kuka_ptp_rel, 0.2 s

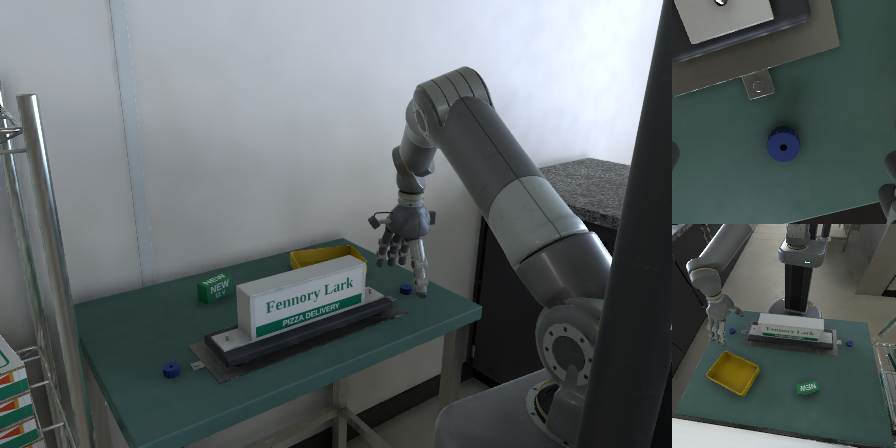R joints -1 49 -28 76 5 72 -39, 698 -181 55, 1 1 -100, 98 -20 1, 152, tips 0 -91 176, 30 89 179, 0 88 179, -30 89 179. Torso joints 699. Camera -266 528 591, 83 -45 -33, -47 -88 1

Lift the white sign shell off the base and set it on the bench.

PTP_REL {A1 -0.03, A2 -1.48, A3 0.89, A4 0.96, A5 1.38, A6 2.37, A7 -2.85}
GRIP(134.6)
SET_thumb({thumb_x 0.0, thumb_y 4.8, thumb_z -0.2})
SET_index({index_x 0.0, index_y -4.3, index_z 0.4})
SET_middle({middle_x 0.0, middle_y -5.2, middle_z 0.0})
SET_ring({ring_x 0.0, ring_y -3.9, ring_z -0.6})
